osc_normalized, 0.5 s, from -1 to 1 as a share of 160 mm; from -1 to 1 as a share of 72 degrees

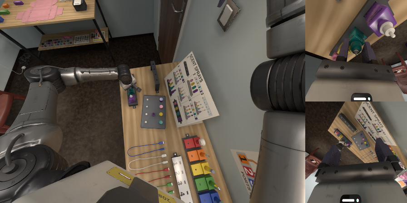R 641 44 591, 22 10 -97, 0 -99 -10, 94. L 473 315 96, 0 0 -100, -90 44 0, 36. Base. Head 24 69. Camera 211 23 749, 33 15 -93, 40 -91 0

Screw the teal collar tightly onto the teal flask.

[0.000, 0.000, 0.000, 0.000, 0.000, 0.000, -1.00, 0.001, 0.002, 0.001, -0.001, 0.000, 0.440, 0.22, 0.000, 0.000, 0.000, 0.000, 0.000]
